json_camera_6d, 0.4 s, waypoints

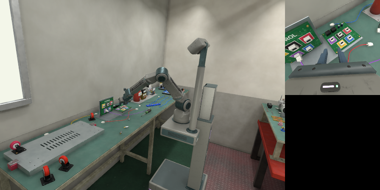R -204 90 1651, -40 47 79, 87 -8 48, 33. Base. Camera 658, 6 -96 -28
{"arm": {"position": [-0.204, 0.090, 1.651], "rotation": [-0.288, -0.879, 0.380, 0.872, -0.077, 0.483], "gripper": 0.033}, "base": [0.000, 0.000, 0.000]}

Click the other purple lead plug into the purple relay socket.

{"arm": {"position": [-0.092, 0.074, 1.730], "rotation": [0.057, -0.861, 0.506, 0.998, 0.068, 0.005], "gripper": 0.033}, "base": [0.000, 0.000, 0.001]}
